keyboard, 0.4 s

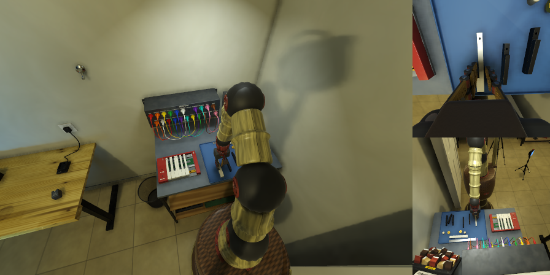R 95 923 531, 0 100 0, 97 0 25, 21. Base. Camera 963, 0 76 64, 100 0 0

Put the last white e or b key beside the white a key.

> f4 x12
